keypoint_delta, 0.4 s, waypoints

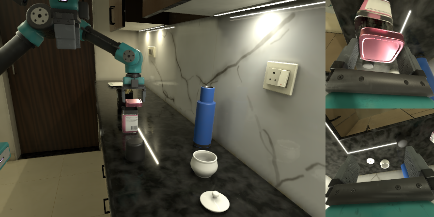R -226 7 532, 0 100 0, -27 0 96, 94. L -126 251 955, 3 99 -14, 97 1 25, 81. Camera 409, 1 29 96, 100 -4 0

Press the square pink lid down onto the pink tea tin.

R500500500 L496502500491500497509500503
